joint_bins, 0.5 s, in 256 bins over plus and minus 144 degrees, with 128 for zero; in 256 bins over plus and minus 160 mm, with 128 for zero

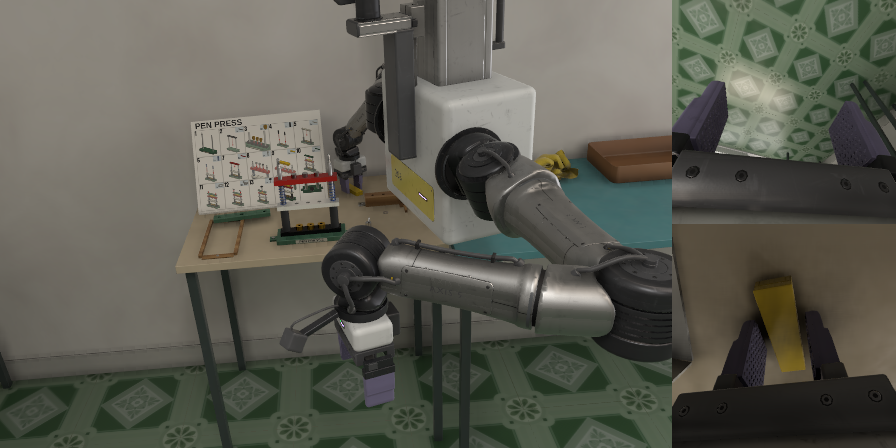R joints 91 118 -141 68 -66 45 -164, -29 -793 777, 0 0 -100, -97 -23 0, 38. L joints 66 90 -62 130 93 -93 41, 340 419 1049, 0 0 -100, 0 -100 0, 94. Torso joints 343. Base. Camera 545 1091 1628, -23 -86 -45, -95 30 -8

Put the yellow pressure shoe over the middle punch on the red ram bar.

128 128 128 128 127 129 128 1 128 128 128 128 128 128 128 255 127 128 128 128
